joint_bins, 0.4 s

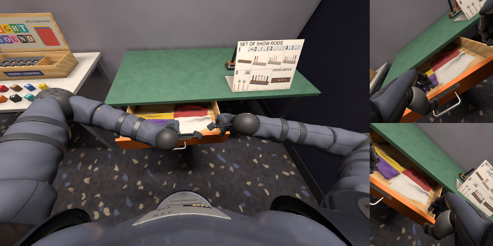R joints 55 59 -77 134 29 -79 75, 439 -190 868, 0 0 -100, 100 3 0, 32, tips 15 23 124, 21 70 126, 4 71 125, -13 70 122, -27 73 109. L joints 83 22 -113 125 28 -87 117, 431 19 852, 9 -5 -99, -100 -2 -9, 27, tips 16 -28 124, 21 -69 125, 4 -70 125, -12 -69 122, -28 -71 110. Torso joints 679. Base. Head -3 54. Camera 123 -4 1381, 58 -3 -81, -5 -100 0

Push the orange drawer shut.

128 128 128 128 128 128 128 86 128 128 128 128 128 128 128 128 128 128 128 128 128 128 128 99 106 84 117 50 88 164 74 127 131 128 128 130 128 128 129 128 128 128 128 128 128 128 129 128 128 128 128 128
